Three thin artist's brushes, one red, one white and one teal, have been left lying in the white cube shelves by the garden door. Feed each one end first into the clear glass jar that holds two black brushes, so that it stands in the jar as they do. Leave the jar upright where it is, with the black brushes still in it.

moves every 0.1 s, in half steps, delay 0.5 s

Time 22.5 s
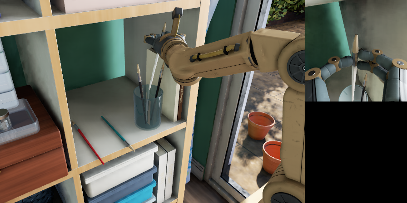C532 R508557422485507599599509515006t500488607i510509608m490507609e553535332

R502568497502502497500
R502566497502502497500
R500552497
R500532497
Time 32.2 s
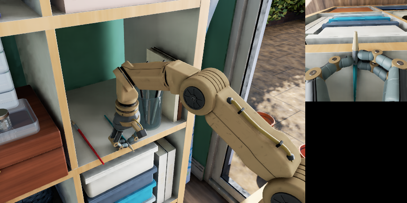C532 R484629397496600506418500442005t500489608i510509608m490508610e525562358

R497476500
R498470499
R500466497t500502500i500498499
R500478497
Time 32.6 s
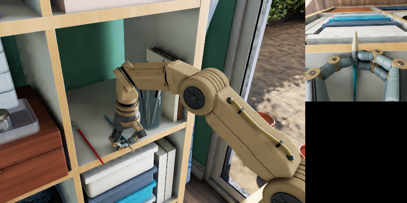C532 R484629397496600506418500442006t500488607i510509608m490507609e525562358

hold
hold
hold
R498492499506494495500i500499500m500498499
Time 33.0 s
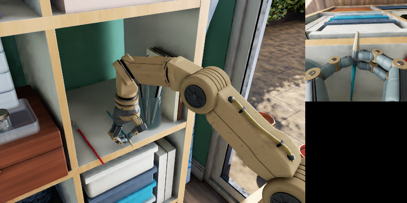C532 R484625397496600506418500443006t500488607i510510609m490507609e525561358

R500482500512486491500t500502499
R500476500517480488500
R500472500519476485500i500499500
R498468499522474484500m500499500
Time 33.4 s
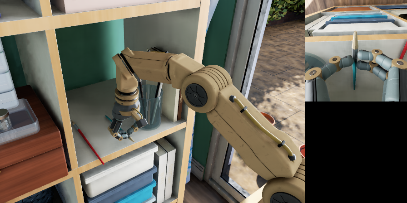C532 R484621397496600506418500443004t500489608i510509608m490507609e525560358

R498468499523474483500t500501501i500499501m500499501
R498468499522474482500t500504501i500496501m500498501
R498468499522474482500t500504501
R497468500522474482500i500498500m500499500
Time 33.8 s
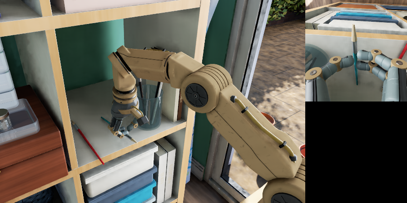C532 R484618397500599512423507437003t500490608i510508608m490506609e525559355

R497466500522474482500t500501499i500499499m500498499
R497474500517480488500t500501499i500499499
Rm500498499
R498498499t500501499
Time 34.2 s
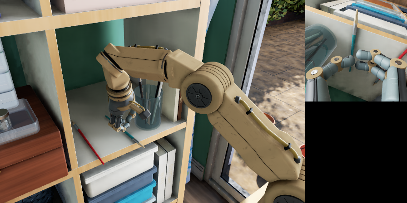C532 R485610398509595531441530425000t500492608i510507609m490504609e524556350

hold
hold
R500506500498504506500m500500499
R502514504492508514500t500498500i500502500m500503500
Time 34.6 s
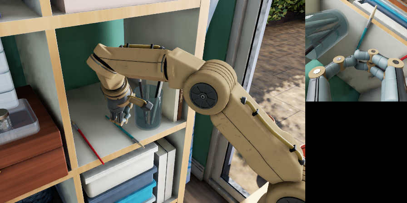C532 R484604398512588546458547422000t500494608i510504609m490503609e524553346

R504518505488510521500t500496501i500504501m500505501
R504522505486514527500m500505501
R505526504485518529500
R505526504488518529500m500502500
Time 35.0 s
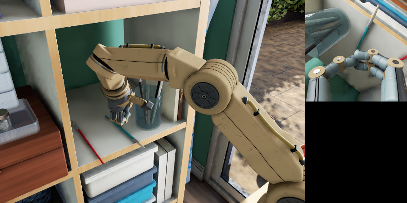C532 R484603398512587548459548422000t500495608i510504609m490503609e524552345

R504524501488518529500i500501500
R504522501488520529500
R504522501489522527500
R506522499489522527500
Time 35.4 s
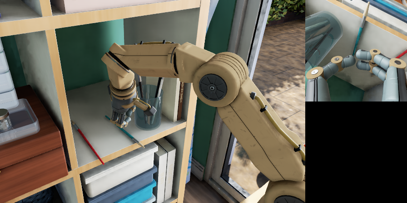C532 R485608400500592539445533423001t500491608i510507609m490507609e528550347

R507520501492524527500
R509520505493526525500
R508520506493526525500
R508518506494526524500
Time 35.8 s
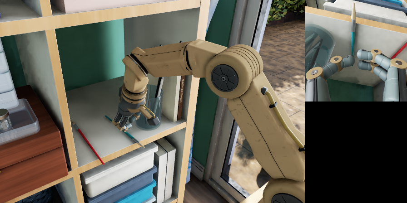C532 R486613400485594531429512431003t500491608i510508609m490508609e533547349

R509514505497524520500
R508510503499518514500
R503506502499510507500
hold
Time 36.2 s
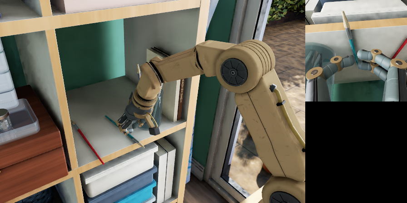C532 R488618401472591529417492445003t500491608i510508609m490508609e537545349

hold
R488520506
R480538512500502500500
R484536511
